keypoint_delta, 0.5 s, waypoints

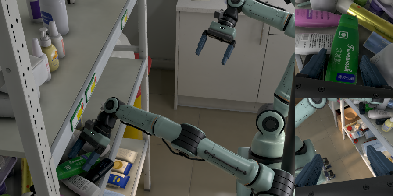R 219 822 1324, -44 67 -60, -86 -11 50, 94. L -259 1060 1029, -57 62 -54, -69 0 73, 72. Camera 1112, -1 61 79, 100 2 0

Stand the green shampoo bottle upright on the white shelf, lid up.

R500500500 L496507496499500500499500500
